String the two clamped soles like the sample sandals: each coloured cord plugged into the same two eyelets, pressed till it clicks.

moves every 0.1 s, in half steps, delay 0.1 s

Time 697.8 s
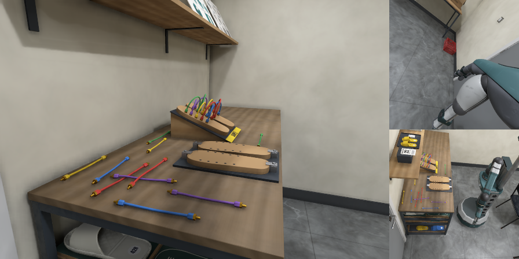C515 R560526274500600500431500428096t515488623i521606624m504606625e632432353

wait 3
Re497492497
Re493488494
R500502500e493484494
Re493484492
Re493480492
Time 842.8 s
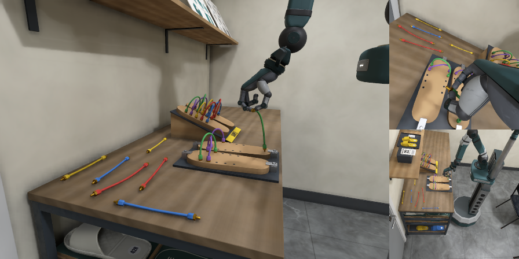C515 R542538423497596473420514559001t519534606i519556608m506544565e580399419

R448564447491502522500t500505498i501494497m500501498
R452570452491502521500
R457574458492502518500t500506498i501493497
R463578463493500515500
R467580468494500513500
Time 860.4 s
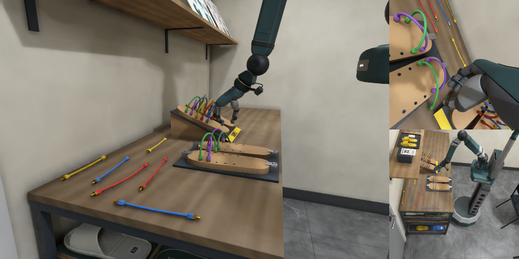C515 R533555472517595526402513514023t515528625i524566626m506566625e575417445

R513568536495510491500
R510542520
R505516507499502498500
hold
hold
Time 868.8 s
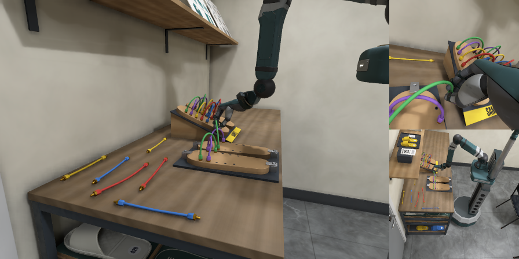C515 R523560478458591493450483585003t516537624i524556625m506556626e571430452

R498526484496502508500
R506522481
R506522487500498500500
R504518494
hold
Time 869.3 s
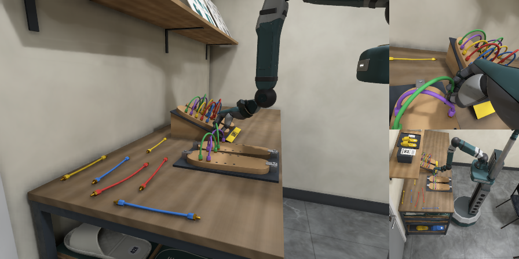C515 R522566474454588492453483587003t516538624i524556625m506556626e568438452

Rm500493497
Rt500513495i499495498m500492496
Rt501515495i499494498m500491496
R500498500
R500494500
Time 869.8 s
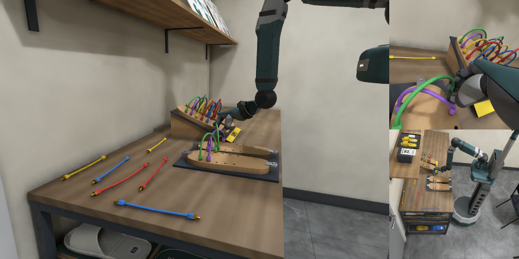C515 R522567474454588492453483587003t516538624i524556625m507556626e568439452

R501494497t500513495i498495498m499492496
R504496494t500510497i499496499m499493497
R504502494
R503508497
R501510497i499495498
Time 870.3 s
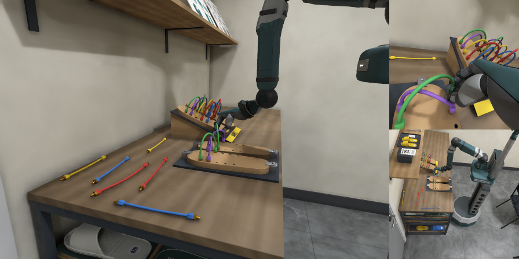C515 R523566473454588492453483586003t516538624i524556625m506556626e567438452

Rt500512496m500492497
R500504500t500513495i498494498m500492496
Rt500515495i498493498m500491496
Rt500516494
R498504501
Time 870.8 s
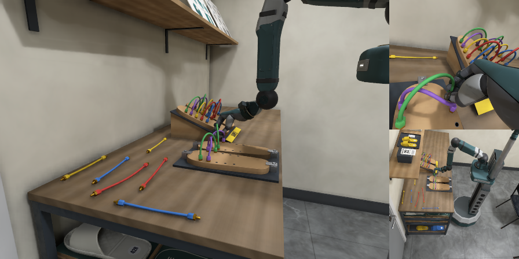C515 R523567473454588492453483586002t517538624i524556625m507556626e567439452

R496504501
hold
R499504496500498500500
R503504497
R506504500500500500500
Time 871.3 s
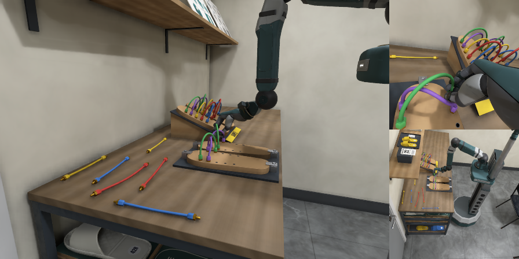C515 R523567473454588492452483586002t517538624i524556625m507556626e567439452

R505504502
R501504504
R501504504500500500500
R500504500
hold
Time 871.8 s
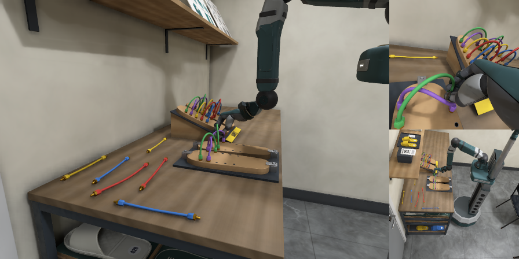C515 R523567473454588492453483586002t517538624i524556626m507556626e567439452

hold
hold
R499508496510492498500t500522491i497489496m499488494
R498512494518486496500t501524490i497488495m499487493
R500516496513488495500
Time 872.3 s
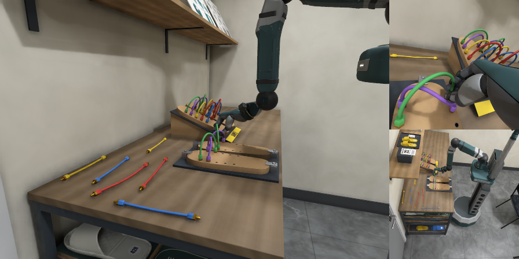C515 R523568473455589495448478583002t518539624i524556626m507556626e567440452

R504518499506496498500m498486493
R502520499
R497520499
R499520496499498498500t499523490
R502522493
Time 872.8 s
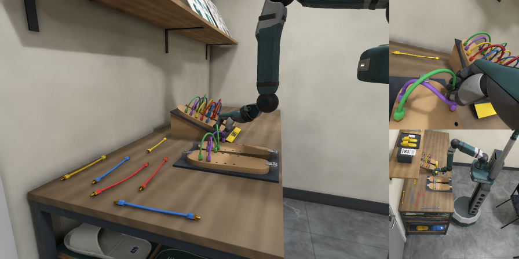C515 R523569473455589497447476581001t519540624i524557626m505555626e566442452

R502524495
R502522499
R500514500
R500506500
R500504500
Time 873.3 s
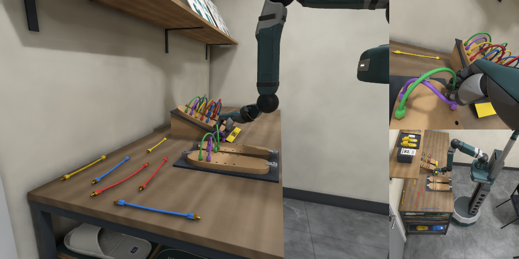C515 R523569472456590497446476581000t519542624i524558626m505555626e566442452

hold
hold
R500504500t499518491i497487495m500488493
R500502500t497507496i498494497m501495496
Rt496494500i499501499m501504498
Rt497490501i500504500m501507500
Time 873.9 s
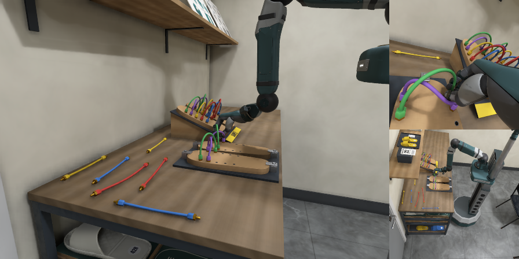C515 R523569472456590496446477581002t518540623i524559625m505556625e566441452

R500502500500500500500t496490501i500504500m501507500
R500500500t496490501i500504500m501507501
R502498499495504504500t497490501i500501500m501503500
R504496500490510508500t498490501m501500500
R504494500489512510500t499491502
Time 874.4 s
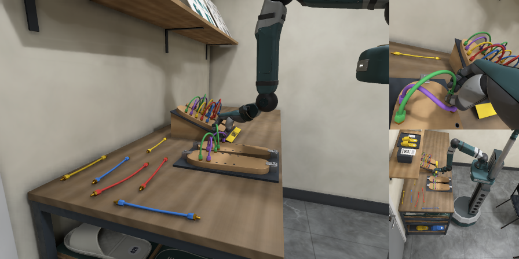C515 R522568473454589495448478583014t514534623i524563625m506564625e566441452

R504494500491510510500t499491502
R504496499494506507500t500492502
hold
Rt501496501
Rt501498500
Rt501506500i500495500m500495500
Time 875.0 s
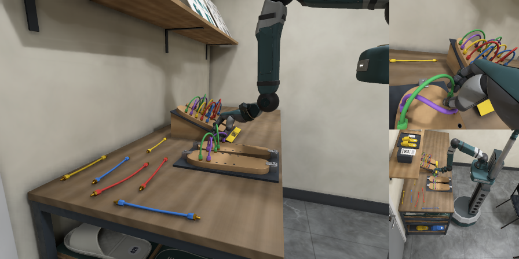C515 R522567473449586493454480587020t514527625i524562626m507563625e567441452

R504502500t501508499
Rt500508499i500494500m500495500
R503502501t500507500i500494500m499500500
R501502502500500500500t499505500i500494500
Rt499500500i500494500
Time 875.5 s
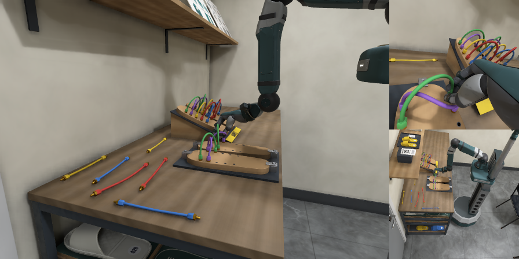C515 R523567473449586493455480587006t516536625i524554626m506560626e567441452

Ri500493499
Rt499503499i499495499m500499500
R500502500t500509498i498496498m500497499
R500504500502498499500t501517495i497494497m500493497
R497506499507494495500t502525490i497489495m500490495
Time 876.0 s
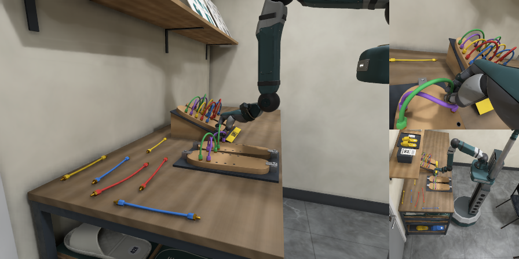C515 R523567473449586493454480587003t516536625i524551626m506559625e567441452

R497508499507494495500t502528488i497487494m499489495
R502516499
R501520502
R496520501
R496520500499498498500
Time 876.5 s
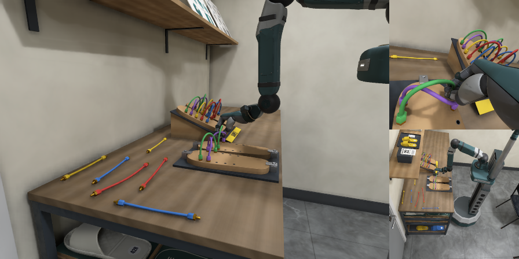C515 R523568472451587495452478585000t519542624i525549625m505557625e566442452

R497520497
R497518497
R495516498
R494516502
R496516506500500500500
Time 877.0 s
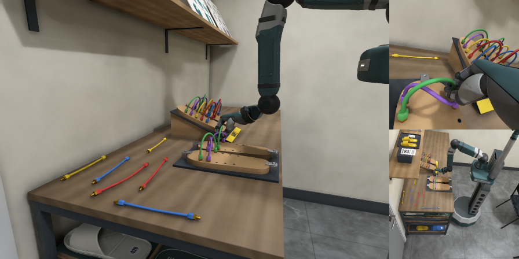C515 R523569472452587495451478584000t519542624i526550625m505558625e566443452

R498516507
R502516506
R503516503
R501516497
hold
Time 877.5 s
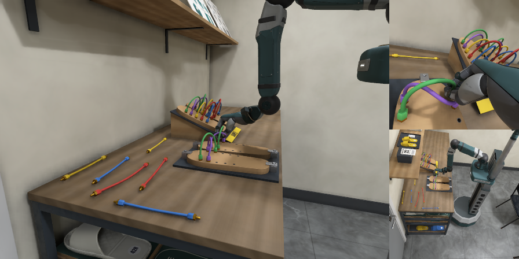C515 R523569472451587495451477584000t519543623i526549625m505558625e566443452

R499516503
R497510503
R495500504
R495496504
hold
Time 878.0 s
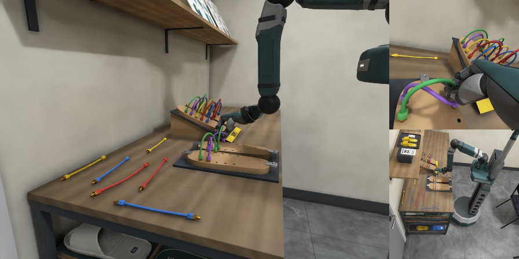C515 R523569472452588495451478584000t518542624i526550625m505558625e566442452

R497498503
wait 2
Rt500520491i495491496m501490495
Rt498508496i497498498m501496497
Rt497494500i500509501m501503500
Rt497489500i500511500m501505500
Rt497488501i500514501m501505501
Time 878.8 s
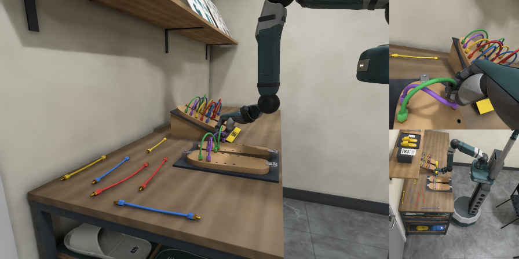C515 R523569472452588494451478584000t518540623i524552624m505559625e566442452

Rt497488501i500514501m501504500
Rt497490501i500505501m501501500
Rt498491501i500500501
R506490500t498492501i500497500m500499500
R513472500500502500500
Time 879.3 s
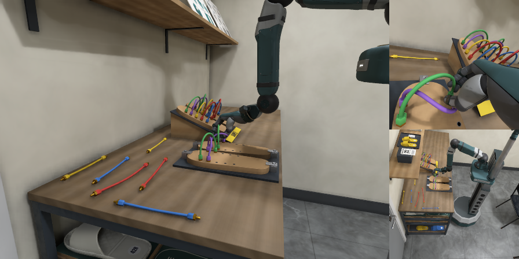C515 R522568473452587495451478584018t515531624i524565626m507564625e566442452

R513454501501500497500
R510442503505496492500
R500438506507490485500t499499501
R493444509509486479500t500503500
R489448510511482477500t501505500
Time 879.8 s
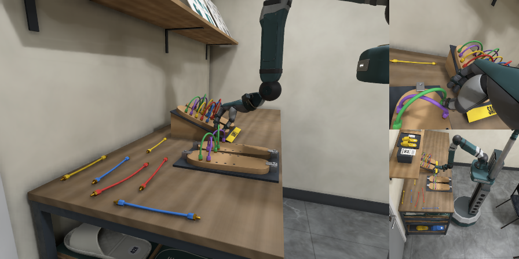C515 R524555474459591496446479581022t514525625i524563625m506563625e572425449

R488448509512480476500t501505499
R491458505509484484500
R496480501504492492500t501502500
R498496501
R498500501500500500500
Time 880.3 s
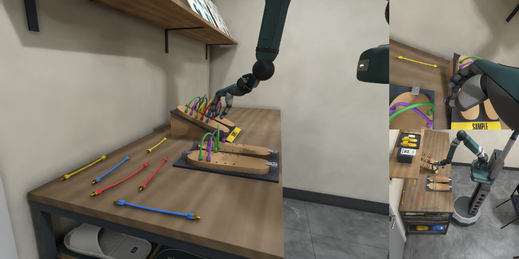C515 R523546475473596499433482572017t515531624i524563625m506563625e576416446

R500500500
Rt500499500i500502501
Rt500490502i499513503m499494496
Rt500475502i498528502m499482477
Rt500464500i495535499m499482461
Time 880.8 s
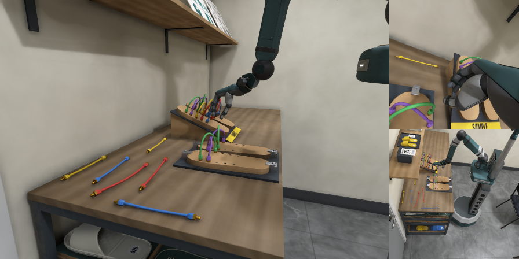C515 R523546475473596499433482572020t515529625i524566627m506562624e576416446

Rt500466497i492530496m501490459
Rm501497475
hold
Rm500500495
hold
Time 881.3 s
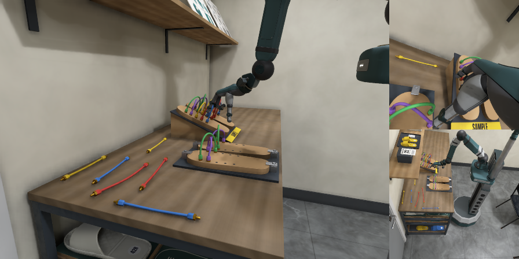C515 R523546475473596499433482572070t515489623i516605624m506543578e576416446

hold
Rm500500499
R480504497501496497500t500515502i499484501
R438514487502484493500t500517499i499482497
R404522478504476488500t500515497i500484495
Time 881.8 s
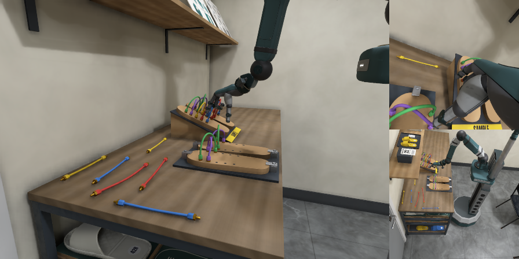C515 R517547474475597498430483569053t515499624i515592624m506544575e574418444

R391522476505474485500t500510491i501486483
R391520476506474487500t501512484i501489486
R392520474506474487500t501511486i501490490
R391520472504476488500t501512490i501491497
R391520472504476488500t501510497i501495500
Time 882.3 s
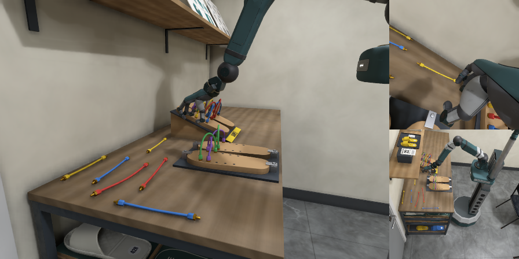C515 R492553469487599498415490551028t516516608i516575608m506544575e566426440

R392520474507476489500t501505499i501495500
R392522474507478489500t500502500i500496500
R395528475505480490500
R399540476505480492500t500501500i500498500
R422556480504484494500t500503500
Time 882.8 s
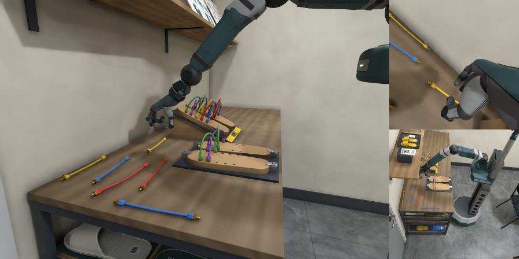C515 R464560463499600501405498533017t517523607i517568608m506544574e556446434

R457572486503492497500t500500499i500499500
R483566495t500503499i501496498m500500498
R496536500501500502500t500501499i500498499m500500499
Rt501505499i501495498m500500498
R500500500t500501501i499502501m500500501
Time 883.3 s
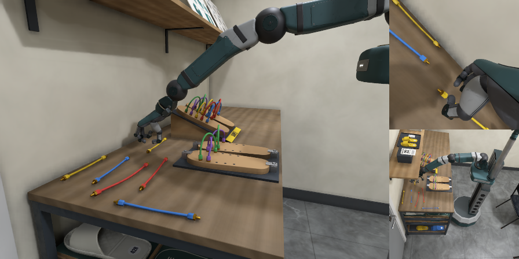C515 R455573460501600503404500527013t517526606i518565607m506543573e554471432

hold
R500512500502496499500t500499501
R499536498506490498500i500501500
R499550498508488497500
R499542498
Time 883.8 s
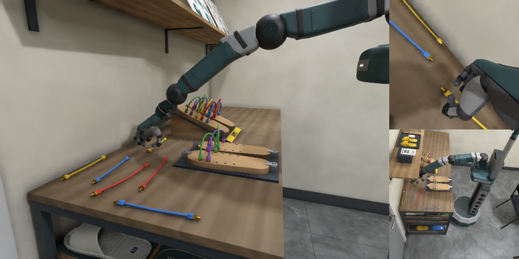C515 R456578460502600506403501523013t517527607i517567608m506543574e554476431

R498524501
R500510500
hold
hold
Rt500505500i500496501
hold
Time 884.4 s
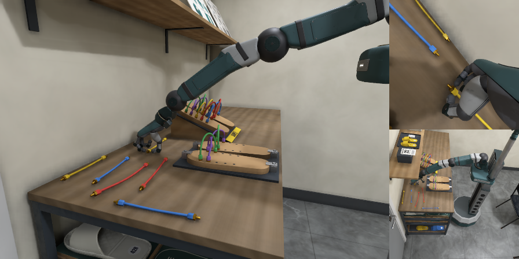C515 R455582460502600507402501521013t517527606i518566607m506543574e556485431

Ri500496501
Ri500495501
Rt500502500
Ri501495500
Rt501503500i501495500
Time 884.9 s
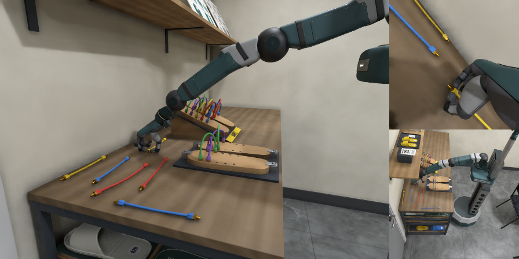C515 R455582460502600507402500521004t517532607i518560608m506543574e556485431

Ri501495500
Rt500500499i500499499
Rt500502498i500498498m500500498
Rt500504497i500496497m500500497
Rm500500497
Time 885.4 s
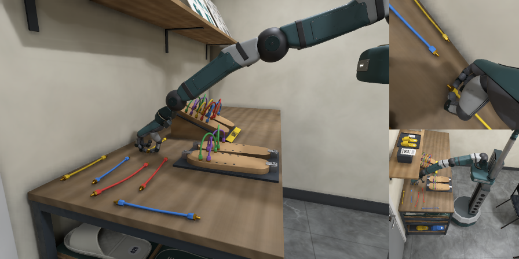C515 R455582460502600507402500521002t517533606i519558607m506543573e556485431

Rt501505498i501495499m500500497
Rm500500497
Rm500500497
Ri501495498m500500497
R502488499
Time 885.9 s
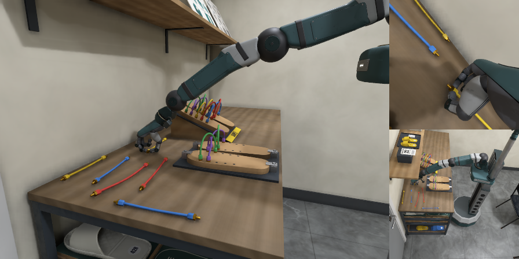C515 R455582460502600507402500521001t518534606i519557607m506544568e556485431

R506468500m500500497
R521440499
R540422498m500500497
R552414496500502500500
R554414497
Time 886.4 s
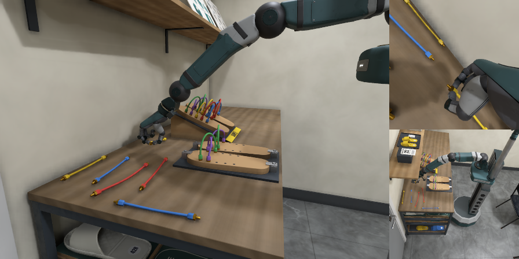C515 R461569460502600508402500521001t518534606i519557607m506544564e554456432

R559418504500504500500m500501499
R564420512498508501500
R572422520498510501500
R576424525498512501500
R576428527497514503500
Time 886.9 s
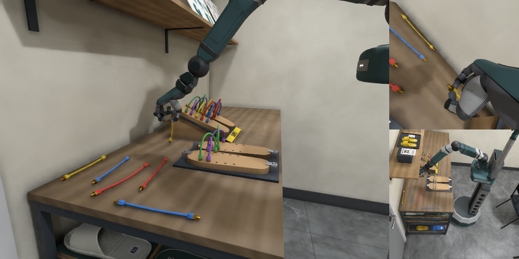C515 R478548462500600507404498527002t518534606i519557607m506545563e562427433

R576428527497514503500
R573422518496512501500
R566414501496510500500
R552410479495506498500
R540412458494502496500
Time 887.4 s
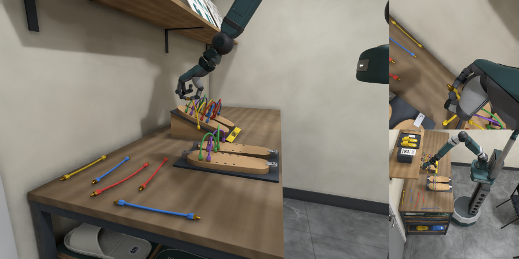C515 R496527464498600504407497537001t518534606i519557607m506545563e578405431

R540420442492500495500
R550432434488502492500
R567452434486506490500
R581472438485508488500
R591488441485510488500
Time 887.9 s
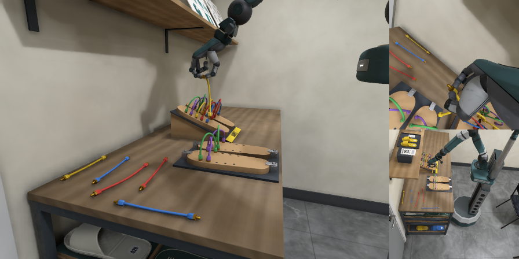C515 R509511450503600496408504539001t518534606i519557607m506545563e591392422

R593498446485512488500
R596510454486514486500
R595520463486514486500
R583536482490516489500
R569550502493516492500
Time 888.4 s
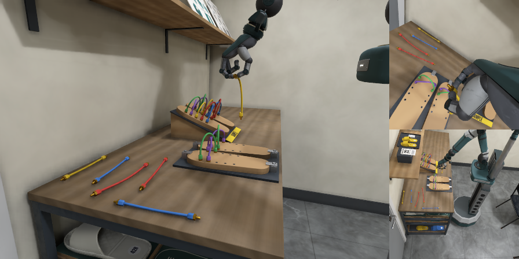C515 R536512435512598482415519549001t518534606i519557607m506545563e605384416

R555554510494516496500
R542548510497514497500
R528548500496510501500
R512554487498510505500
R492558473497506510500
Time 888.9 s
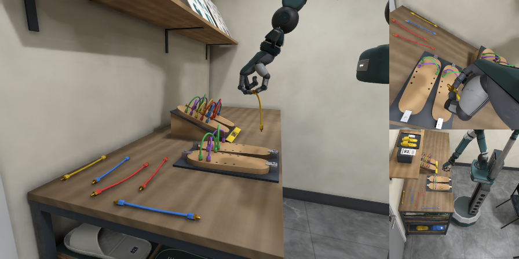C515 R548526436511597476422523558001t518534606i519557607m506545563e597389421

R476558464497504514500
R466556453496502518500
R461556446495502521500
R457556441494500524500
R454558440492500524500
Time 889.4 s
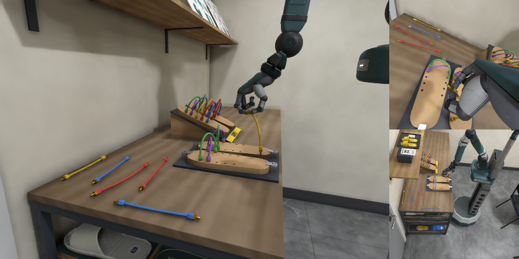C515 R540541424496596473421514560001t518534606i519557607m506545563e577402420

R457562441492500524500
R463566446491500522500
R467572452492500518500
R469576458490500514500
R473576463492500512500
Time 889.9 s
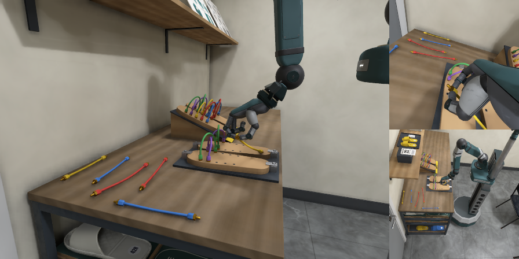C515 R529559410478591466420503559001t518534606i519557607m506545563e558426414

R477574468493500511500
R483566477496498508500
R488554485
R495532493
R499512498500500500500
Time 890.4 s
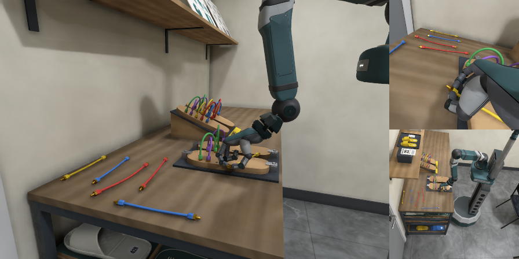C515 R524575404473588462419501558001t518534606i519557607m506545563e552442411

Rt500503499i500497499
Rt500502499i500498499m500500502
hold
Rt500502499m500500503
Ri500498499m500500501
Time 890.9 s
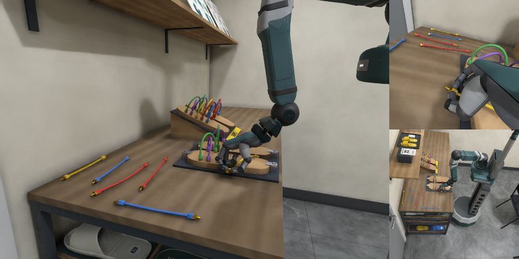C515 R524576404473588462419501558001t518534606i519557608m506544564e552444410

Rt500501500i500499500m500500499
Rt500499500i500501500
Rt500496500i500503500
Rt500494500i500505500
Rt500494502i499508500m500499504
